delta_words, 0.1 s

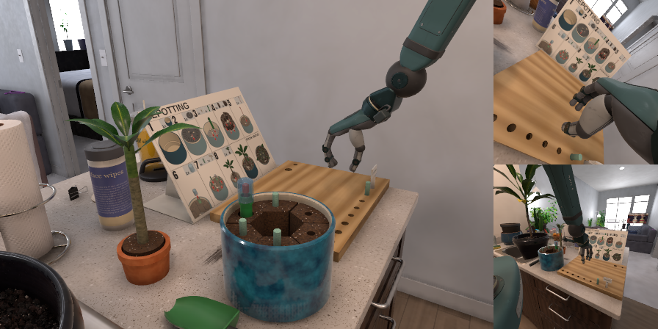R 220 311 798, -1 100 0, -76 -1 66, 36, tips 15 21 124, 24 72 125, 6 72 125. Base. Camera 1358, -1 36 93, 100 3 0

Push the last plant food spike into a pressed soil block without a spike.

R right 43 down 15 away 32 cw 6 tipright 1 open 1t500500500i500500500m500500500 B500500500
